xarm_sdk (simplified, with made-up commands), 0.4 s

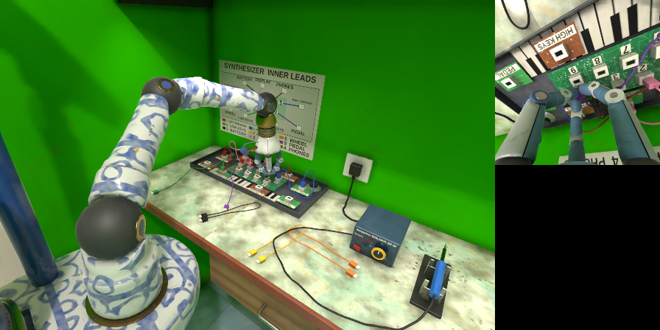R 622 121 936, 10 -6 -99, 71 70 3, 6, tips 0 -7 143, 13 4 146, -12 4 145. Base. Camera -34 -445 1427, 61 63 -47, 73 -68 3
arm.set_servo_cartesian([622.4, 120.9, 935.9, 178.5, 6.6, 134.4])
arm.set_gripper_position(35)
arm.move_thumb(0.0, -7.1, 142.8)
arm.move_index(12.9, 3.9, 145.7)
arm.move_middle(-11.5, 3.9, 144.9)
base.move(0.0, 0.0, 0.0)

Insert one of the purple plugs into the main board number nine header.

arm.set_servo_cartesian([618.2, 119.9, 936.0, 165.0, 7.4, 121.9])
arm.set_gripper_position(0)
arm.move_thumb(0.0, -1.6, 139.7)
arm.move_index(-8.1, -1.0, 133.7)
arm.move_middle(7.5, -0.1, 134.9)
